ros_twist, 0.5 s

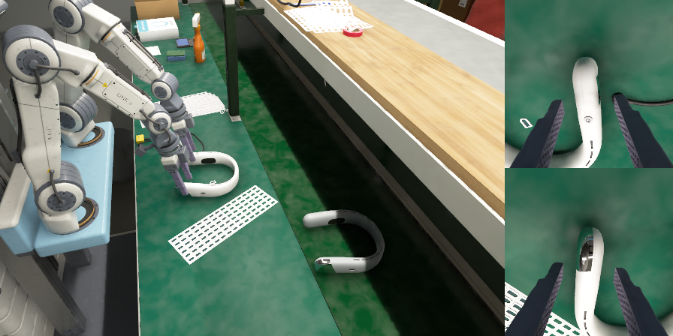R 586 -118 49, 20 1 -98, 33 94 8, 52. L 624 28 49, 20 -9 -97, 15 99 -6, 52. Camera 576 -911 766, 20 73 -65, 96 -26 0

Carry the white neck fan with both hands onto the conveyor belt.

right_twist: {linear: {x: 0.004, y: 0.001, z: -0.038}, angular: {x: 0.00, y: 0.00, z: 0.00}}
right_gripper: {position: 0.052}
left_twist: {linear: {x: 0.005, y: -0.001, z: -0.036}, angular: {x: 0.00, y: 0.00, z: 0.00}}
left_gripper: {position: 0.052}
